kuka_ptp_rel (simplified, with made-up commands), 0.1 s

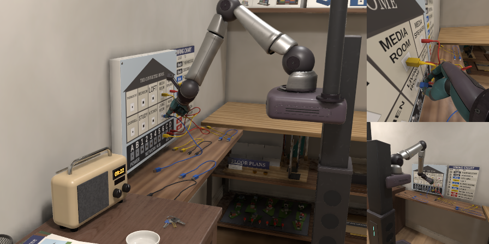R joints 16 57 19 103 65 -56 23, 616 -124 209, 66 -6 -75, -8 -100 0, 2, tips 14 34 124, 18 58 126, 7 45 63, -10 43 56, -22 42 51. Torso joints 865. Base. Camera -43 1598 624, 31 -92 -24, -95 -33 1

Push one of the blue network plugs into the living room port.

PTP_REL {A1 -0.02, A2 0.11, A3 -0.01, A4 -0.25, A5 0.08, A6 0.06, A7 -0.18}
GRIP(0.0)
